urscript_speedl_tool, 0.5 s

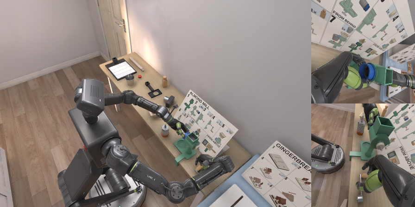R 254 1074 437, -31 93 -22, -21 16 97, 27, tips 15 18 124, 15 76 126, 6 43 74, -10 41 66, -21 39 59. L 192 1020 627, 42 18 -89, -63 -65 -42, 45, tips 15 -15 124, 24 -76 125, 6 -74 126, -10 -43 56, -22 -42 51. Base. Camera 1166, 0 75 67, 100 0 0

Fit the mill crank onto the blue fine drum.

speedl(in_tool([-0.038, 0.030, -0.031, -0.09, -0.63, -0.67]), a=5) # right
rq_move(183) # right
set_thumb([0.000, 0.000, 0.000]) # right
set_index([0.000, 0.000, 0.000]) # right
set_middle([0.000, 0.000, 0.000]) # right
set_ring([0.000, 0.000, 0.000]) # right
set_little([0.000, 0.000, 0.000]) # right
speedl(in_tool([0.000, 0.000, 0.000, 0.00, 0.00, 0.00]), a=5) # left
rq_move(174) # left
set_thumb([0.000, 0.000, 0.000]) # left
set_index([0.000, 0.000, 0.000]) # left
set_middle([0.000, 0.000, 0.000]) # left
set_ring([0.000, 0.000, 0.000]) # left
set_little([0.000, 0.000, 0.000]) # left
set_base([0.000, 0.000, 0.000])
